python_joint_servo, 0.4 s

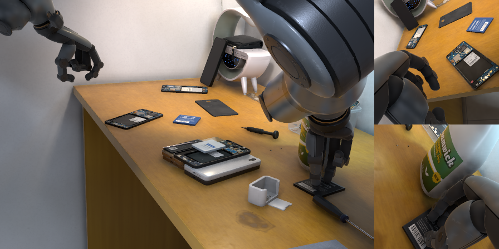R joints -5 56 -34 105 16 -39 44, 481 -321 21, -1 -2 -100, 100 9 -1, 16, tips 17 31 124, 25 63 125, 6 63 125, -13 40 66. L joints 8 80 -57 127 5 -44 78, 440 258 102, 0 0 -100, -100 9 0, 14, tips 17 -25 108, 26 -68 109, 6 -44 75, -13 -41 67. Torso joints 722. Base. Camera -295 -581 377, 77 55 -32, 59 -81 4
right.servo_j([-0.092, 0.971, -0.595, 1.835, 0.280, -0.673, 0.762])
right.gripper.move(0.016)
right.move_thumb(0.017, 0.031, 0.124)
right.move_index(0.025, 0.063, 0.125)
right.move_middle(0.006, 0.063, 0.125)
right.move_ring(-0.013, 0.040, 0.066)
left.servo_j([0.142, 1.396, -0.988, 2.211, 0.096, -0.766, 1.369])
left.gripper.move(0.014)
left.move_thumb(0.017, -0.025, 0.108)
left.move_index(0.026, -0.068, 0.109)
left.move_middle(0.006, -0.044, 0.075)
left.move_ring(-0.013, -0.041, 0.067)
torso.move(0.722)
base.move(0.000, 0.000, 0.000)

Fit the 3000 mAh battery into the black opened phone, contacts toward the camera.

right.servo_j([-0.064, 0.949, -0.666, 1.876, 0.264, -0.686, 0.702])
right.gripper.move(0.015)
right.move_thumb(0.017, 0.030, 0.124)
left.servo_j([0.144, 1.395, -0.988, 2.210, 0.098, -0.766, 1.368])
left.move_thumb(0.017, -0.025, 0.107)
left.move_ring(-0.013, -0.040, 0.066)
